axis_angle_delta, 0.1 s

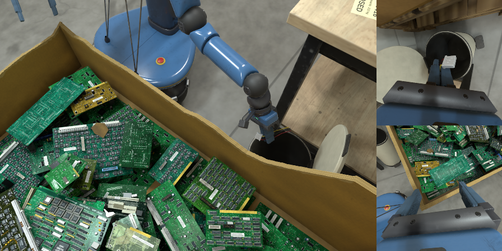R 447 6 768, 41 58 -71, 91 -32 27, 94. L 232 804 499, 13 49 -86, -28 -82 -51, 7. Camera 734 884 1484, -33 -30 -89, -62 78 -3

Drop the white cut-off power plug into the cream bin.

right position: 0.0 0.0 0.0
left position: -1.0 2.1 -4.1; rotation: 0.30 0.93 -0.23 2.1; gripper: 0.0
